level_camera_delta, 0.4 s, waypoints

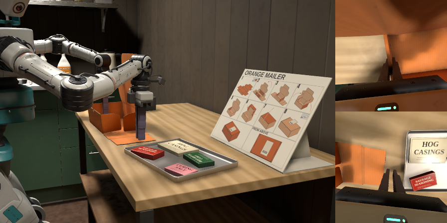R -97 313 1166, -2 100 1, 41 2 -91, 13. L -299 321 1573, 1 100 1, 43 0 -91, 9. Base. Camera 1169, 0 19 98, 100 0 0

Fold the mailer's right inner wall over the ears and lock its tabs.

R498525506499499499500 L500501500499499500491 B500500500
